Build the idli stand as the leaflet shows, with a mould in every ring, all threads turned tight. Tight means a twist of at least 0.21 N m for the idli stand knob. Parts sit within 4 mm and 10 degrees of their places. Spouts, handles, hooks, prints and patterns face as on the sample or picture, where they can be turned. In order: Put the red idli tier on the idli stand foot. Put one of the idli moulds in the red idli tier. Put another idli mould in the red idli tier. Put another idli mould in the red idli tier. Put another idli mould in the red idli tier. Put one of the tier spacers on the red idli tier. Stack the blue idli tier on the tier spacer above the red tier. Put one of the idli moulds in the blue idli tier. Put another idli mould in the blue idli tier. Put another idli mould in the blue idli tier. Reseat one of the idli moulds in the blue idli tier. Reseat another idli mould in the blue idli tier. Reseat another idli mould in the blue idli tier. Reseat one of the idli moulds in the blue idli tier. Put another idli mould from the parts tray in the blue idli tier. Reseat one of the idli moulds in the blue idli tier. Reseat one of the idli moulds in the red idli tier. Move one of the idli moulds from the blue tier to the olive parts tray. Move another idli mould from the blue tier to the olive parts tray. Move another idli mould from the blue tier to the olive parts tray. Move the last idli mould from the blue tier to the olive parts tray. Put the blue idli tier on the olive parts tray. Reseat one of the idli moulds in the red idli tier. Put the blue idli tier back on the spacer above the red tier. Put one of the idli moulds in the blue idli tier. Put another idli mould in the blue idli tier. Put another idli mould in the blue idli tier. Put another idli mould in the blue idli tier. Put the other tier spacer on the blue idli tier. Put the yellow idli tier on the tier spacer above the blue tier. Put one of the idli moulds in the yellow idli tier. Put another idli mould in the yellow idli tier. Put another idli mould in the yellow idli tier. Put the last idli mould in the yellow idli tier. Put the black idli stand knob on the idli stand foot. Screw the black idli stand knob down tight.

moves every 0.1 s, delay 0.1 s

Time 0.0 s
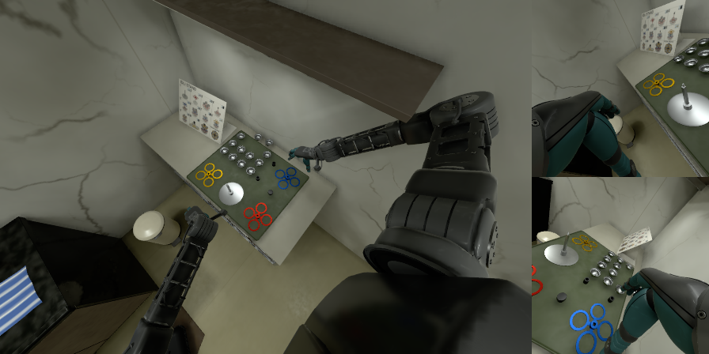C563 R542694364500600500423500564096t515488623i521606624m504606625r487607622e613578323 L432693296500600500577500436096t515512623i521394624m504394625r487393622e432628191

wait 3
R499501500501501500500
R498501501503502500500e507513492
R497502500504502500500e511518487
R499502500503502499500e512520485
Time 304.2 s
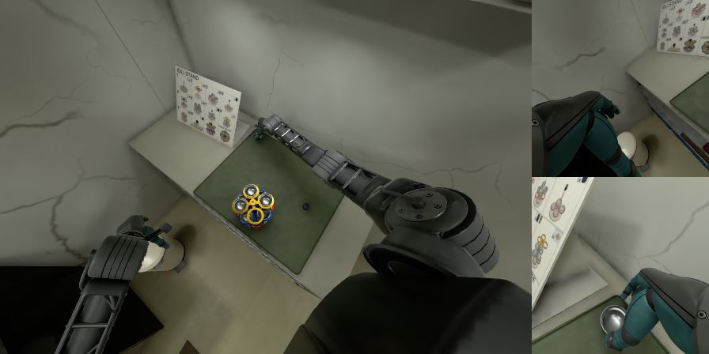C563 R489694420466594502504499600042t515507624i515586625m506543574r490540566e553623322 L413640276500600500577500437096t515512623i521394624m504394625r487393622e414610171

R500510500
R500505501i500495500
R500502501t500504500i500495500
Ri500495500
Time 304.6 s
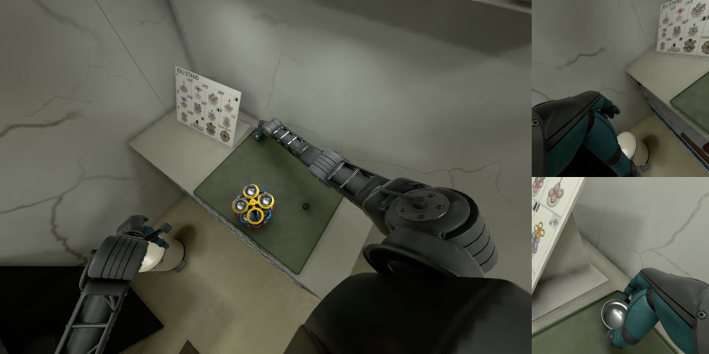C563 R489698420466594503504498600036t515511624i515581625m506543574r490540566e550623322 L413640276500600500577500437096t515512623i521394624m504394625r487393622e414609171

Rt500499500i500499500
Rt500505500i501495500m500500499
R500493499t500512499i501489499m500500497r500500497
R500485498t501517498i502484497
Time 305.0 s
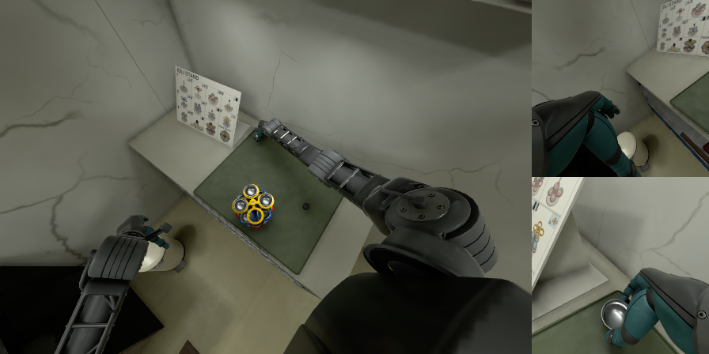C563 R489698421466594503504498600035t515511624i515579626m506543574r490540566e550622322 L413640276500600500577500437096t515512623i521394624m504394625r487393622e414609171

R501476495500498500500m500500497
R501470490500496500500t501517498i501483497m500500497r500500497
R500469481500492500500m500500497e536507495
R500472472500489500500m500500497r500500497
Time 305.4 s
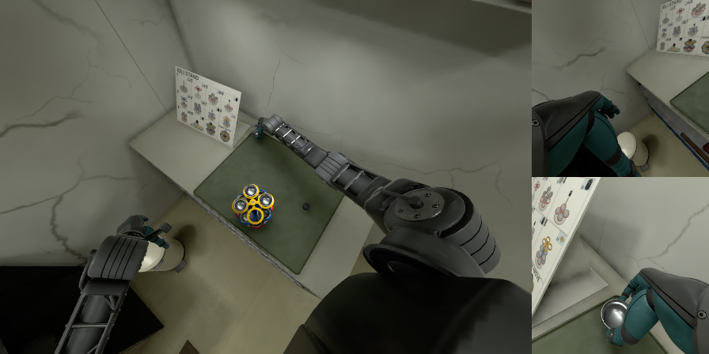C563 R489690418466594502502498600033t515513624i515577625m506544570r490540562e557625321 L413640276500600501577500437096t515512623i521394624m504394625r487393622e414609171

R500476462500485500500t501518498m500500497r500501497
R500479455500483500500
R500483450500481500500m500500497r500501497
R500485450499480500500
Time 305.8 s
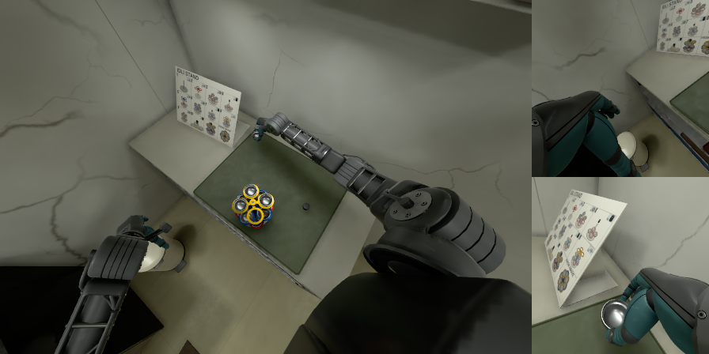C563 R489680404466594497483498599032t515513625i514577625m506544567r490541559e574628318 L413640276500600500577500437096t515512623i521394624m504394625r487393622e414609171

R500487451499479500500
R500487453499479501500m500501498r500501499
R500488454499479501500
R500488455500479501500
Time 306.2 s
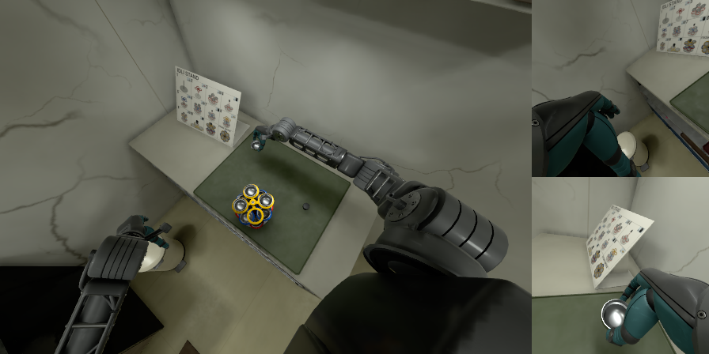C563 R489674384469594487457498590032t515513625i514577625m506544564r490542556e589625315 L413640276500600500577500437096t515512623i521394624m504394625r487393622e414609171

R499488456500479500500e524482504
R499488457499479500500
R499488458499479500500
R499489457500479500500
